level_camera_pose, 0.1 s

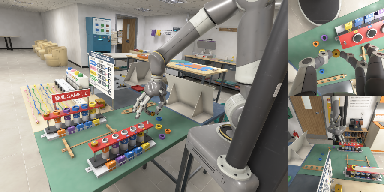R 78 373 727, 0 100 0, -95 0 -30, 22, tips 0 -23 175, 30 95 176, 0 21 178, -30 97 175. Base. Camera 1347, 3 37 93, 100 -8 0
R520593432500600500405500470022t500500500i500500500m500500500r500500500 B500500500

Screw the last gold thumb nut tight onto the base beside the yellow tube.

R519592430500600500417500444007t500510497m500483494r500498501
